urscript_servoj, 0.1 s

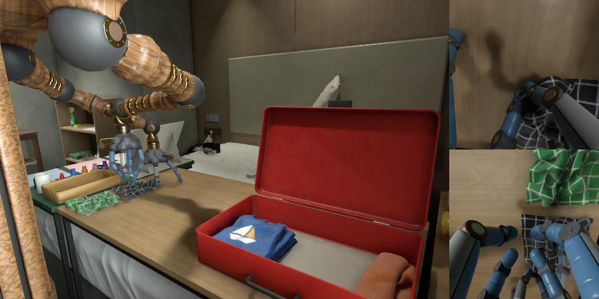R joints -18 76 -95 77 77 -82 51, 471 346 128, -1 0 -100, 69 72 -1, 35, tips 0 -27 179, 27 0 179, 0 27 179, -27 0 179. L joints 58 80 -118 95 77 -64 97, 645 383 21, 0 0 -100, -57 -82 0, 0, tips 0 11 182, 116 0 177, 0 -6 182, -115 0 177. Torso joints 396. Base. Camera -184 -768 502, 75 63 -23, 64 -77 -4
servoj([-0.3168, 1.3185, -1.6554, 1.3507, 1.3425, -1.4343, 0.8843]) # right
rq_move(209) # right
set_thumb([0.000, -0.027, 0.179]) # right
set_index([0.027, 0.000, 0.179]) # right
set_middle([0.000, 0.027, 0.179]) # right
set_ring([-0.027, 0.000, 0.179]) # right
servoj([1.0171, 1.4025, -2.0555, 1.6513, 1.3385, -1.1107, 1.7006]) # left
rq_move(255) # left
set_thumb([0.000, 0.011, 0.182]) # left
set_index([0.116, 0.000, 0.177]) # left
set_middle([0.000, -0.006, 0.182]) # left
set_ring([-0.115, 0.000, 0.177]) # left
set_torso([0.396])
set_base([0.000, 0.000, 0.0000])

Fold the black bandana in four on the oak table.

servoj([-0.3205, 1.3151, -1.6558, 1.3414, 1.3404, -1.4313, 0.8792]) # right
rq_move(208) # right
set_thumb([0.000, -0.028, 0.179]) # right
servoj([1.0201, 1.4052, -2.0539, 1.6540, 1.3420, -1.1125, 1.6895]) # left
set_thumb([0.000, -0.013, 0.168]) # left
set_middle([0.000, 0.023, 0.164]) # left
set_base([0.000, 0.000, 0.0004])
